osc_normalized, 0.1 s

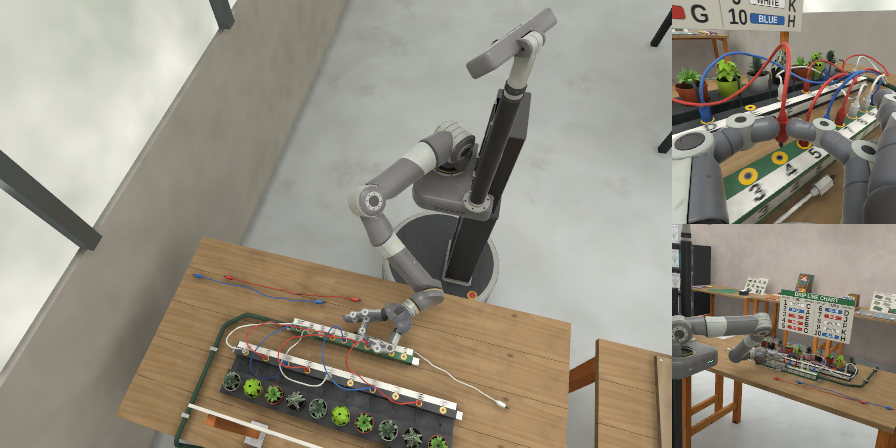R 197 688 92, 61 79 -7, 79 -61 0, 5, tips 0 -17 158, 30 100 174, 0 12 160, -30 109 170. Base. Camera 54 1044 1547, 22 -45 -86, -95 -29 -9

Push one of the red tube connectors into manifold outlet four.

[-0.003, 0.001, -0.023, 0.000, 0.000, 0.000, 1.00, 0.000, 0.006, -0.003, 0.000, 0.000, 0.000, 0.000, -0.006, -0.006, 0.000, 0.000, 0.000, 0.000, 0.000, 0.000]
